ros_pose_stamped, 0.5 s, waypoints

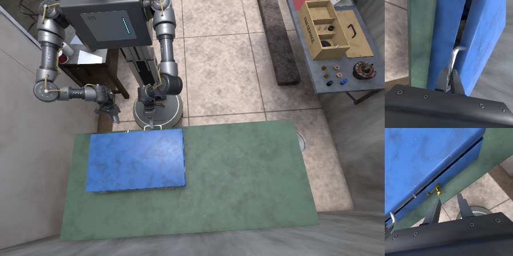R 440 -143 146, 47 -1 -88, -39 -90 -20, 39. L 490 102 133, 72 -3 -70, 70 0 72, 10. Base. Camera 952 371 1333, -34 0 -94, 7 100 -3
right_pose: {position: {x: 0.4396, y: -0.1429, z: 0.1455}, orientation: {x: -0.944, y: 0.220, z: -0.239, w: 0.051}}
right_gripper: {position: 0.0390}
left_pose: {position: {x: 0.4896, y: 0.1019, z: 0.1329}, orientation: {x: 0.655, y: 0.647, z: 0.268, w: 0.284}}
left_gripper: {position: 0.0098}
base: {forward: 0.0000, left: 0.0000, turn_left: 0.000}

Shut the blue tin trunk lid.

right_pose: {position: {x: 0.4399, y: -0.1435, z: 0.1453}, orientation: {x: -0.944, y: 0.220, z: -0.239, w: 0.051}}
left_pose: {position: {x: 0.4901, y: 0.1023, z: 0.1190}, orientation: {x: 0.659, y: 0.644, z: 0.271, w: 0.279}}
left_gripper: {position: 0.0070}
base: {forward: -0.0002, left: 0.0000, turn_left: 0.000}
